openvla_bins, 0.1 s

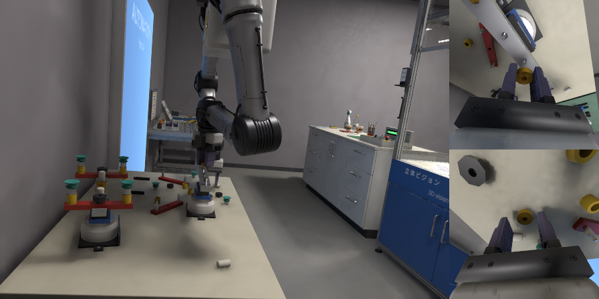R -63 140 1453, -10 98 17, -100 -10 0, 44. L -65 42 1145, -10 98 17, 78 19 -60, 25. Base. Camera 439, 10 -98 -18

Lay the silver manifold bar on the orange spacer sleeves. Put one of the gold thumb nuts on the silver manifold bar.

128 128 128 128 128 128 118 128 133 130 128 128 128 4 128 128 128
